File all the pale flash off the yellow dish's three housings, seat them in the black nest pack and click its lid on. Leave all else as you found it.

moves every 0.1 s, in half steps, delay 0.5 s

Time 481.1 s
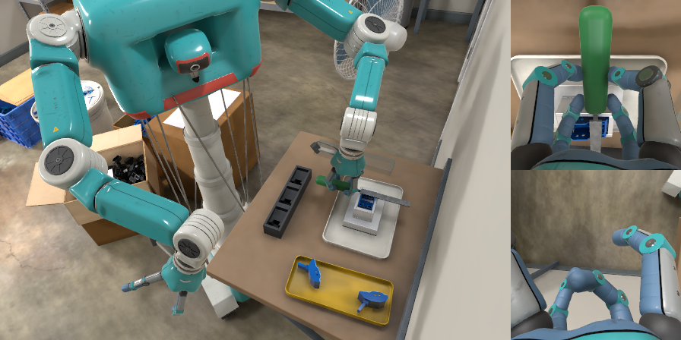C546 R433678327457590492589544515071t500398602i531500624m500483579r468500623e393617364 L533688404491600504464494593033t500523622i524500622m500476622r477500622e553618471

R474518503499508504500 L458428485499504496500t501476487i462498471m504537475r535497476e499480481
R479512501 L432428476498506494500t501476487i462498471m504537475r535497476
L409444467497508492500t501476487i462498471m504537475r535497476
R498498501 L407478466497508491500t501476487i462498471m504537475r535497476
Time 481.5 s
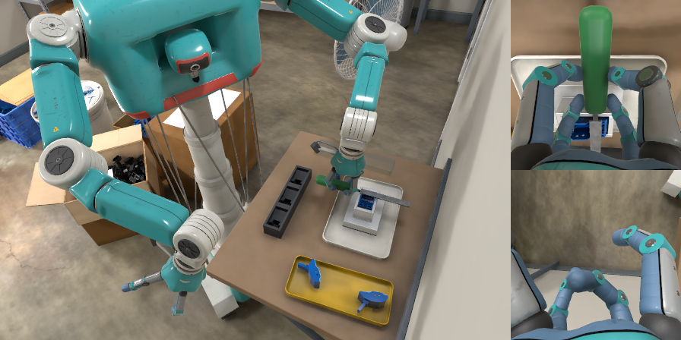C546 R432679326456589493588545514071t500398602i531500624m500483579r468500623e393617364 L533686404491599504465493593033t500523622i524500622m500476622r477500622e554617470

L412514468495508493500t501476487i462498471m504537475r535497476
L432530476496506495500t501476487i462498471m504537475r535497476
L454528485499504496500t501476487i462498471m504537475r535497476
L474518493499502498500t501476487i462498471m504537475r535497476
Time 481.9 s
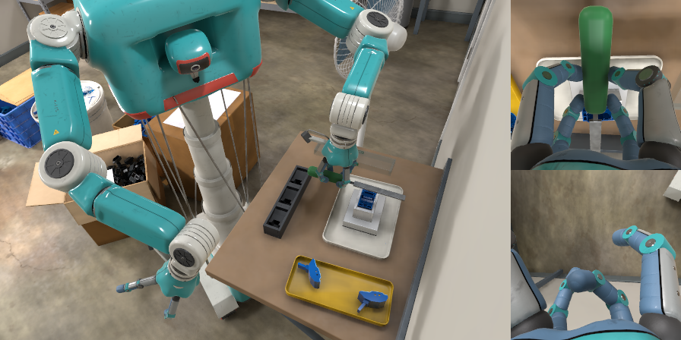C546 R428683327453588495588547510071t500398602i531500624m500483579r468500623e391619364 L525674401493600503467495594033t500523622i524500622m500476622r477500622e553614466

Lt501476487i462498471m504537475r535497476
Lt501476487i462498471m504537475r535497476
Lt501476487i462498471m504537475r535497476
Lt501476487i462498471m504537475r535497476
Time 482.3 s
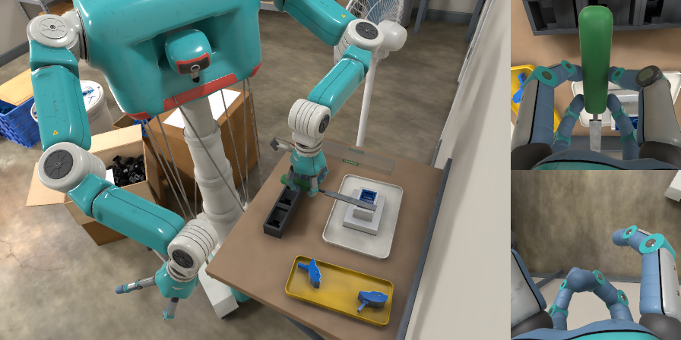C546 R428683327453588495588547510071t500398602i531500624m500483579r468500623e391619364 L506676393499600501472499596033t500523622i524500622m500476622r477500622e542616454

Lt501476487i462498471m504537475r535497476 B500500504
Lt501476487i462498471m504537475r535497476 B499500515
L499496503499500498500t501476487i462498471m504537475r535497476 B499500531
R501496504 L499496504t501476487i462498471m504537475r535497476 B499501546
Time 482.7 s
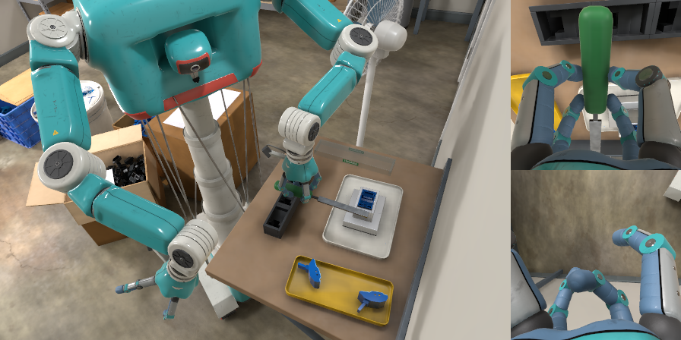C546 R428683327453588495588547510071t500398602i531500624m500483579r468500623e391619364 L504678392499600501473499596033t500523622i524500622m500476622r477500622e541616453

Lt501476487i462498471m504537475r535497476 B498502556
R503498501 L503498501t501476487i462498471m504537475r535497476 B498504564
R500498500 L501498502t501476487i462498471m504537475r535497476 B498506571
L501498502t501476487i462498471m504537475r535497476 B498508574
